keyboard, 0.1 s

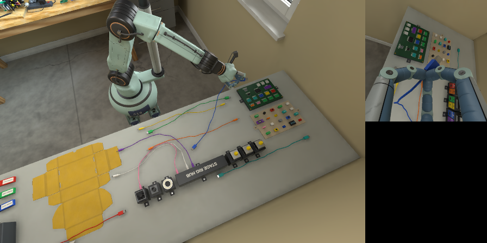R 259 730 592, 73 67 14, 20 -1 -98, 0, tips 0 -8 133, 5 3 131, -7 7 134. Base. Camera 1019, -4 90 44, 100 4 0

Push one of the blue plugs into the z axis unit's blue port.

> a12 f18 s5 e3 j1 z8 thumb 0 -2 3 index 3 2 4 middle -3 1 4
